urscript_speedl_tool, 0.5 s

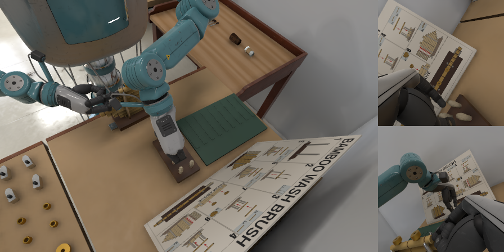R -164 452 384, 82 24 51, 54 -9 -83, 0, tips 21 44 80, 17 48 125, 6 43 75. L 6 499 240, 19 98 9, -45 0 89, 11, tips 15 -28 124, 15 -66 125, 6 -43 74. Base. Camera 586, 7 84 54, 100 -9 0

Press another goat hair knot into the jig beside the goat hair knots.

speedl(in_tool([0.000, 0.000, 0.000, 0.00, 0.00, 0.00]), a=5) # right
rq_move(255) # right
set_thumb([0.000, 0.000, 0.000]) # right
set_index([0.000, 0.000, 0.000]) # right
set_middle([0.000, 0.000, 0.000]) # right
speedl(in_tool([0.017, 0.006, 0.083, 0.00, 0.00, 0.00]), a=5) # left
rq_move(225) # left
set_thumb([0.000, 0.000, 0.000]) # left
set_index([0.000, 0.000, 0.000]) # left
set_middle([0.000, 0.000, 0.000]) # left
set_base([0.000, 0.000, 0.000])
